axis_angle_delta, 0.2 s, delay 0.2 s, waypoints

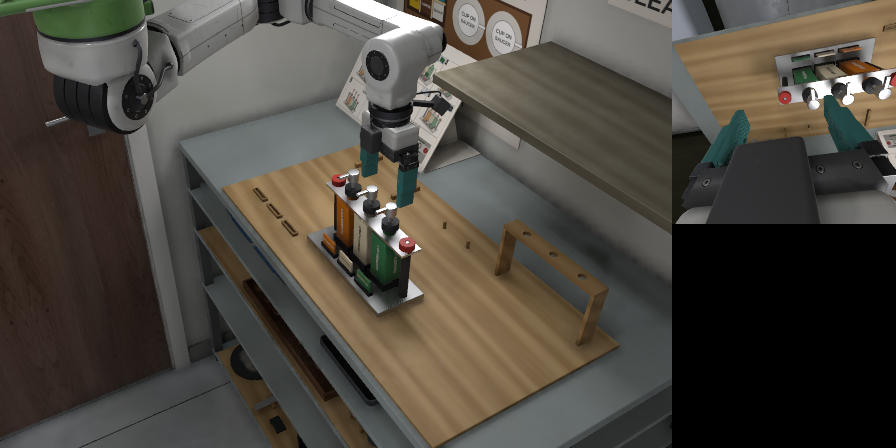R 717 -161 301, 0 -1 -100, -1 100 -1, 94. Base. Camera 154 -934 950, 41 68 -61, 86 -51 0

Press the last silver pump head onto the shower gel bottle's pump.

done
